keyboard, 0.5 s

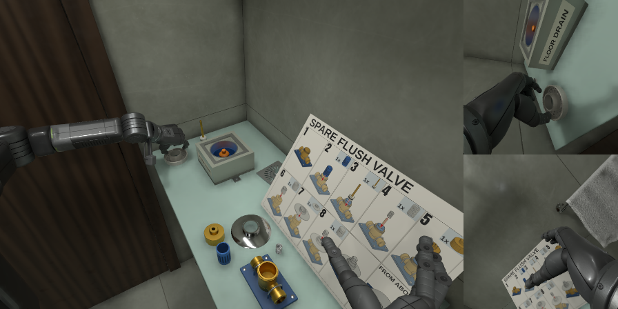R 166 331 205, 15 2 99, 98 -11 -15, 96, tips 15 -12 123, 21 106 124, 4 106 125, -13 107 122, -28 104 102. L -244 592 786, -19 86 48, -93 0 -36, 33, tips 15 -14 124, 15 -80 125, 7 -44 75, -10 -40 66, -21 -39 59. Base. Camera 636, -4 62 78, 100 7 0

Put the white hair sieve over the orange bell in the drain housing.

L> f14 x1
